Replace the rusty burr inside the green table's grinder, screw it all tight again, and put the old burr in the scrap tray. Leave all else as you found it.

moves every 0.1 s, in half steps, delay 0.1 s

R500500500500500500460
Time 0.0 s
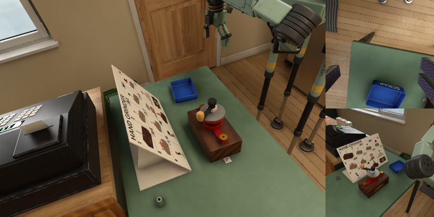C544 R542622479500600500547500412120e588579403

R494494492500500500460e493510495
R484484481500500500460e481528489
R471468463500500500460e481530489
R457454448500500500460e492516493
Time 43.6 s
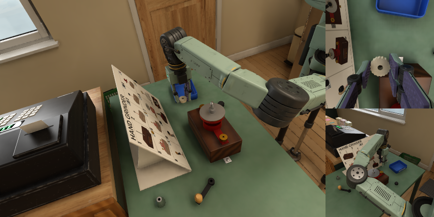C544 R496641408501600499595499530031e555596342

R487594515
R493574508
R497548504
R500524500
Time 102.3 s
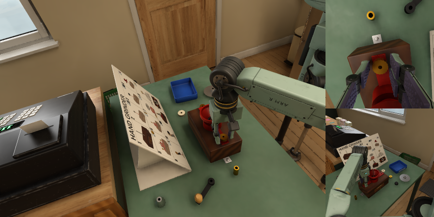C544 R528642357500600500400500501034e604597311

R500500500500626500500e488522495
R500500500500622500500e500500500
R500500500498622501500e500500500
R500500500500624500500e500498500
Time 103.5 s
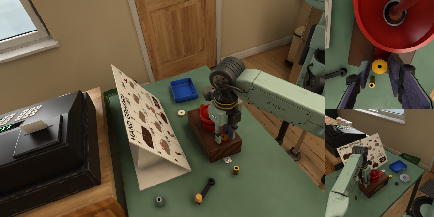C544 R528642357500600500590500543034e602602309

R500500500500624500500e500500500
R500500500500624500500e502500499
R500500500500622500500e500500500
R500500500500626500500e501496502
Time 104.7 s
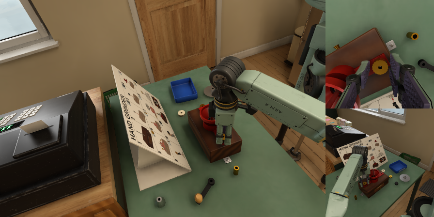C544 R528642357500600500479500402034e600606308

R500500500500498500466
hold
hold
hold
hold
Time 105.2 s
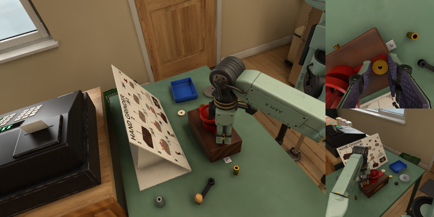C544 R528642357500600500480500402026e600606308

hold
hold
hold
R501500502500492500500
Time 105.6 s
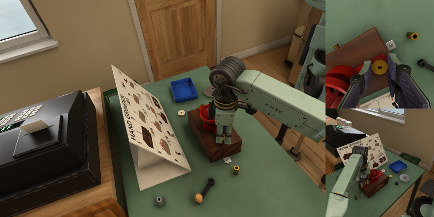C544 R528642357500600500480500402025e600606308

R501500502502452499500
R501500502502406499500
R501500502502382499500
R500500500502378499500e523446515
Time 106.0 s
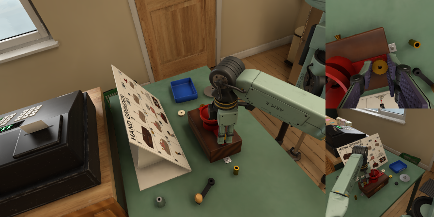C544 R528642357500600500513500401025e601602309

R500500500502376499500
R501500502500374500500e512472510
R501500502500378500500e499504498
R501500502500376500500e502500499
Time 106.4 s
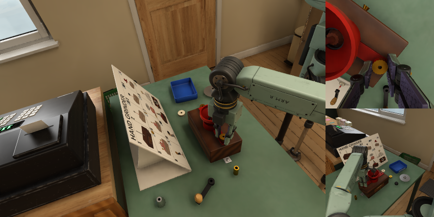C544 R528642357500600500585500448025e605593312

R501500502501376502500e502500499
R501500502501374502500e501506497
R501500502501376502500e502500499
R501500502501376502500e502502499
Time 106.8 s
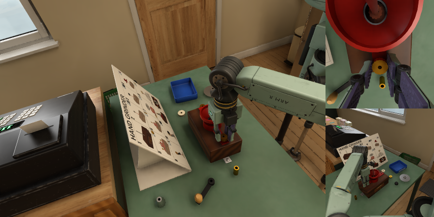C544 R528642357500600499594500534025e605594312

R501500502501376502500e501506497
R501500502501378502500e502502499
R501500502500376500500e502500499
R501500502500378500500e500500500
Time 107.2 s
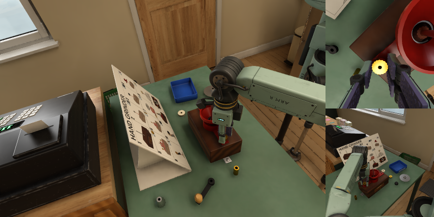C544 R528642357500600500533500595025e605594312

R501500502500376500500e500502500
R501500502500378500500e500500500
R501500502500376500500e502500499
R501500502500376500500e499504498
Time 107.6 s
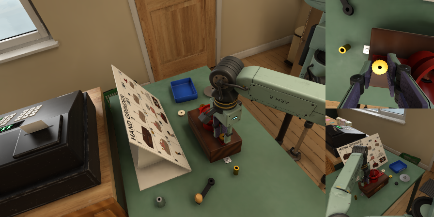C544 R528641357500600500447500585025e605594312

R501500502501374502500e502502499
R501500502501380502500e503496501
R501500502500378500500e502498499
R501500502500386500500e504492503
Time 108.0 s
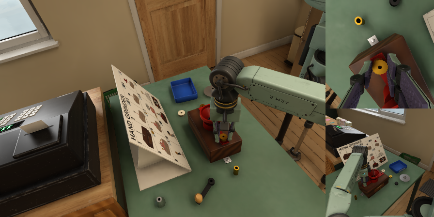C544 R528641357500600500401500511025e605593312

R501500502501426502500
R501500502500470500500
hold
hold
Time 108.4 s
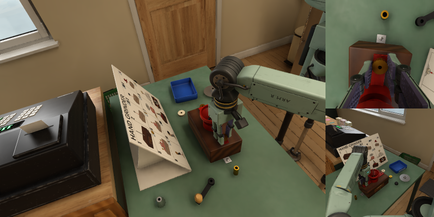C544 R528641357500600500409500458025e606592312

R500500500500502500515
R500500500500502500509
hold
R500500500
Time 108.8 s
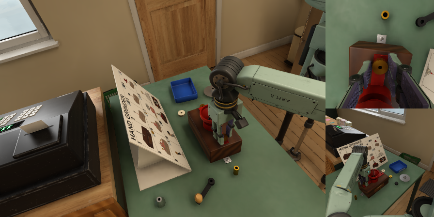C544 R528641357500600500409500458031e606592313

R500500500500508500500
R502500499500548500500
R501500497500592500500e485546483
R499500498500616500500
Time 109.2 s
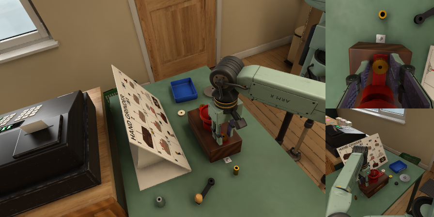C544 R528641357500600500404500472034e605593312

R499500498500624500500
R500500500500626500500e490524494
R500500500500622500500e500500500
R500500500498624501500e500500500
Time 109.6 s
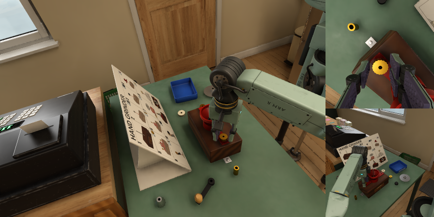C544 R528641357500600500416500554034e602603309

R500500500500624500500e501496502
R500500500500624500500e498500501
R500500500500622500500e501494502
R500500500500622500500e500498500
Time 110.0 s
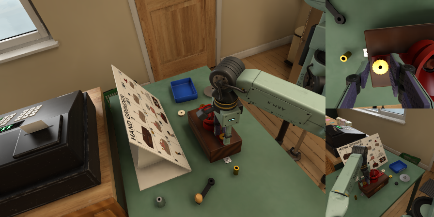C544 R528641357500600500490500600034e602602309

R500500500498624501500e500500500
R500500500500626500500e500500500
R500500500500622500500e497504499
R500500500500622500500e500500500
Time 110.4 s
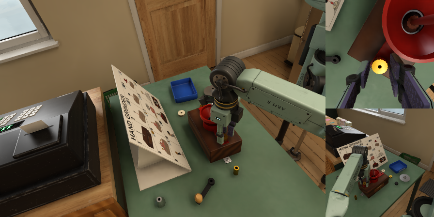C544 R528641357500600500571500570034e602602309

R498500501500626500500e500500500
R500500500500622500500e501496502
R500500500500622500500e503496501
R500500500500622500500e499504498
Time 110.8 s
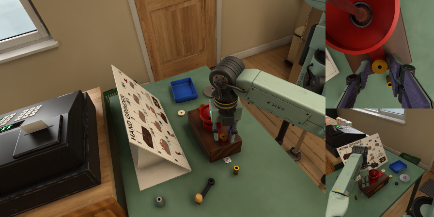C544 R528641357500600500599500488034e602602309

R500500500500626500500e500498500
R500500500500626500500e500500500
R500500500498624501500e503496501
R499500503500622500500
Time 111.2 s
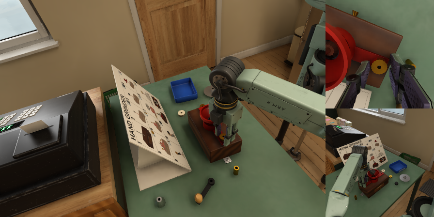C544 R528641357500600500553500415034e602602309

R501500502500614500500e489520496
R501502502500576500500e497506499
R500500500
hold
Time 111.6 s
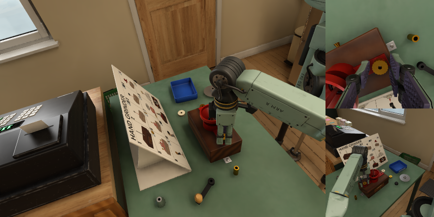C544 R528641357500600500481500402034e601604309

hold
R500500500500500500466
hold
hold
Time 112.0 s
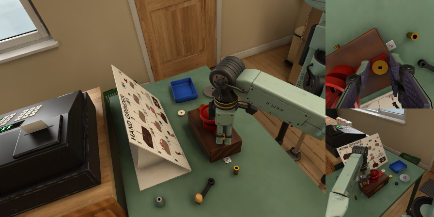C544 R528641357500600500479500402031e601604309

hold
hold
hold
hold
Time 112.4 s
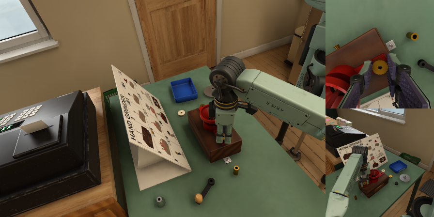C544 R528641357500600500479500402025e601604309

hold
R500500500500492500500
R500500500500458500500
R500500500500418500500
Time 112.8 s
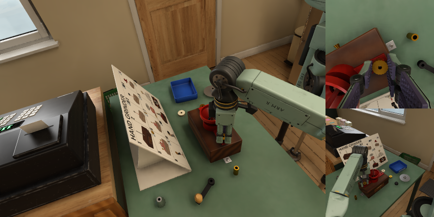C544 R528641357500600500484500401025e601604309

R500500500500392500500
R500500500500380500500
R500498500500378500500e512466512
R500498500500376500500e507482505
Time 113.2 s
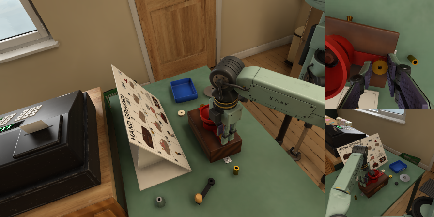C544 R528641357500600500558500419025e604596311

R500498500500376500500e503496501
R500498500500374500500e500500500
R500498500500376500500e503496501
R500498500500378500500e502500499
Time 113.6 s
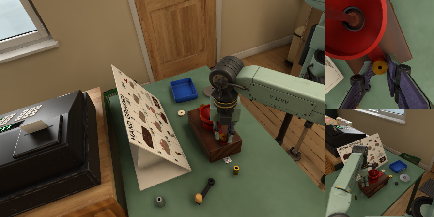C544 R528641357500600500600500495025e605594312

R500496500500376500500e502500499
R502496499501374502500e503498501
R502496499501376502500e502502499
R503496501500374500500e498508496
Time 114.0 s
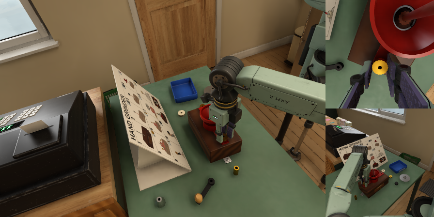C544 R528641357500600500566500575025e605593312

R501496502500378500500e501496502
R501496502500376500500e500498500
R503496501500378500500e499502498
R501496502500378500500e502498499
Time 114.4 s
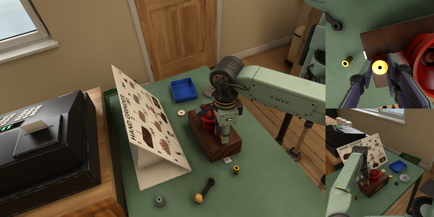C544 R528641357500600500484500599025e605594312

R501496502500374500500e501496502
R501496502500376500500e501498502
R501496502500374500500e500500500
R501496502501378502500e500500500
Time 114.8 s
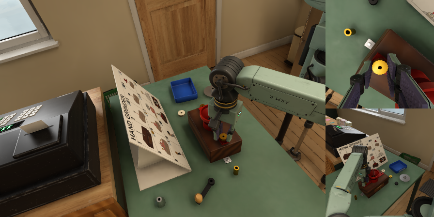C544 R528641357500600500413500549025e605593312

R501496502501382502500e503496501
R501496502500396500500e504492503
R501498502500436500500
hold
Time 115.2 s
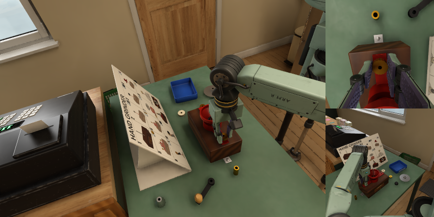C544 R528641357500600500404500474025e605593312

R500500500
hold
R500496500
R501482497500510500500
R502466490500524500500
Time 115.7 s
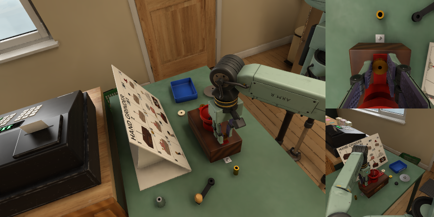C544 R528640357500600500405500470025e606592312

R506454472500550500500e503516492
R510452453500574500500e505532484
R513460440500590500500e509538482
R515474439499592498500e522516489
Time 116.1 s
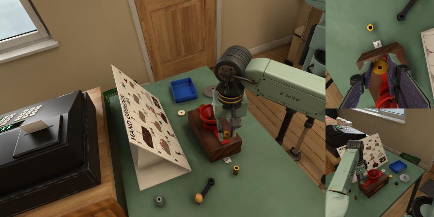C544 R529631350499600500401499511025e606595311

R516486441499594498500e529502495
R516494441497598499500e535494498
R512506443498598501500e537496498
R512516447498596501500e535498498
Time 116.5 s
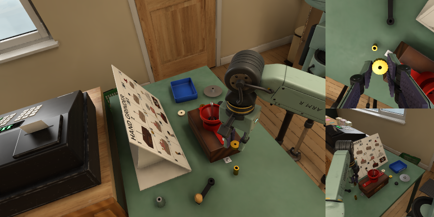C544 R533628337500600500431500572025e612597309

R511524454500596500500e528512493
R510532457500598500500e525518492
R508540462500596500500e522520491
R509546469498594501500e524512495
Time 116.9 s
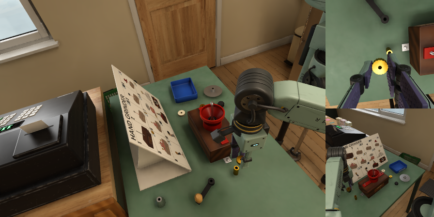C544 R535634328500600500493500600025e618599308

R507552474498598501500e521522492
R506554479500596500500e520516495
R503562483500596500500e516528492
R503566487500594500500
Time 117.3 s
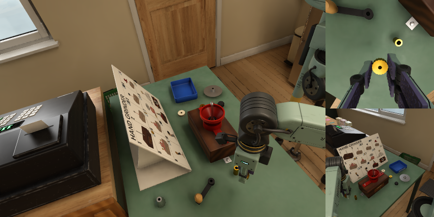C544 R536645323500600500559500581025e622603306

R503568492500584500500e511538490
R502564495500570500500e513518496
R501548497498548501500e510512497
R500534500498526501500
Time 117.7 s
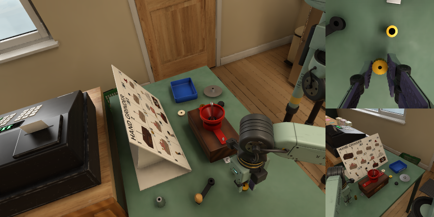C544 R537659321500600500593500537025e624610305

R500516500500510500500
hold
hold
hold
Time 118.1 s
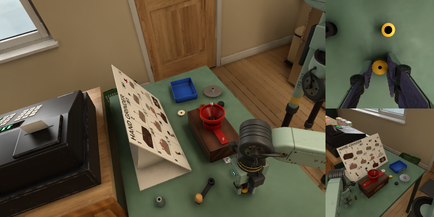C544 R537662321500600500596500530025e625612304

R500498500500500500540
R500498500500500500540
R500496500500500500540
R500494500500500500540
R500482500500498500540
R499466503500496500540
R496438515500484500540
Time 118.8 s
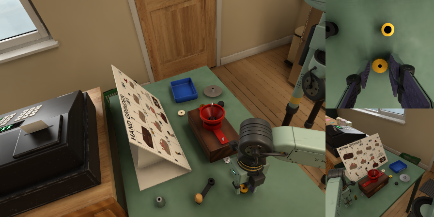C544 R537660321500600500595500530037e625611304

R492416529500470500540
R488404544500458500540
R486404554500450500540
R483408562500442500534
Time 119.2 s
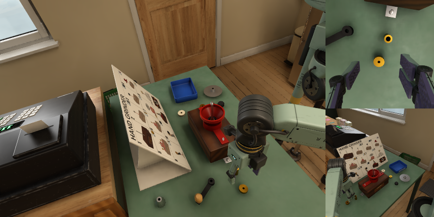C544 R535644326500600500588500548072e622601307

R481414570502436499500e463438529
R480422577502432499500e454456525
R479430579500432500500e450470520
R475438586500432500500e439476521
